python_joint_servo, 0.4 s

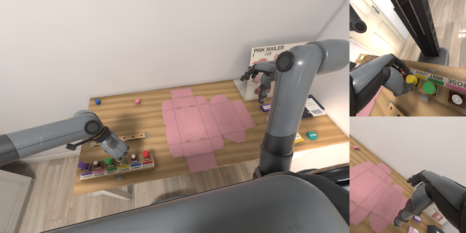R joints 6 16 23 138 26 -111 -2, 436 -381 321, 0 0 -100, 100 0 0, 96, tips 17 -13 122, 29 106 123, 6 107 125, -18 107 121. L joints 48 70 -77 121 99 -60 -82, 369 171 93, 8 7 -99, 67 74 10, 9, tips 16 -29 123, 25 -64 125, 6 -45 63, -14 -43 56. Torso joints 770. Base. Camera 119 -15 712, 54 -12 -83, -21 -98 0
right.servo_j([0.106, 0.276, 0.409, 2.412, 0.447, -1.936, -0.037])
right.gripper.move(0.096)
right.move_thumb(0.017, -0.013, 0.122)
right.move_index(0.029, 0.106, 0.123)
right.move_middle(0.006, 0.107, 0.125)
right.move_ring(-0.018, 0.107, 0.121)
left.servo_j([0.837, 1.225, -1.335, 2.112, 1.721, -1.052, -1.435])
left.gripper.move(0.009)
left.move_thumb(0.016, -0.029, 0.123)
left.move_index(0.025, -0.064, 0.125)
left.move_middle(0.006, -0.045, 0.063)
left.move_ring(-0.014, -0.043, 0.056)
torso.move(0.770)
base.move(0.000, 0.000, 0.000)

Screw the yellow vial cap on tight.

right.servo_j([0.104, 0.275, 0.409, 2.412, 0.447, -1.935, -0.038])
left.servo_j([0.983, 1.016, -1.454, 2.046, 1.637, -1.473, -2.073])
left.gripper.move(0.000)
left.move_thumb(0.020, -0.048, 0.117)
left.move_index(0.024, -0.046, 0.118)
left.move_ring(-0.013, -0.043, 0.056)
